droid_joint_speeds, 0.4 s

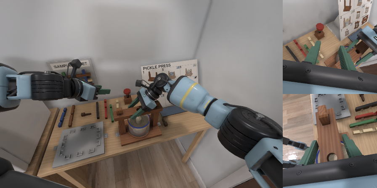R joints 98 -4 -86 45 -56 72 -79, 514 146 167, -35 64 -69, 88 48 0, 59. L joints 152 70 -139 132 44 -38 -113, 513 273 285, 78 -27 -57, -33 -94 0, 44. Torso joints 464. Base. Camera 159 19 593, 75 17 -64, 22 -98 0

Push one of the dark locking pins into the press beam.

[0.05, -0.01, 0.02, 0.01, 0.01, 0.03, 0.04, 0.46, -0.09, 0.07, 0.07, -0.04, 0.09, 0.02, 0.01, 0.60, 0.001, 0.000, 0.000, 0.000]
